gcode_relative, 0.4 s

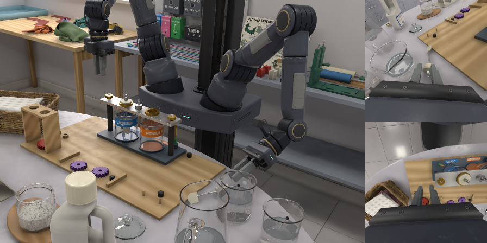R 369 -201 972, 0 0 -100, 0 100 0, 17. L 423 408 800, 74 -41 -54, -61 -74 -27, 22. Base. Camera 1292 821 1385, -75 -52 -41, -59 81 5

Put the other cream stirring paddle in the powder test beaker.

T1 G91 G1 X0.0 Y-0.3 Z-0.1
T2 G91 G1 X2.0 Y-0.3 Z-27.7 A2.5 B-1.3 C-0.4 S22.4
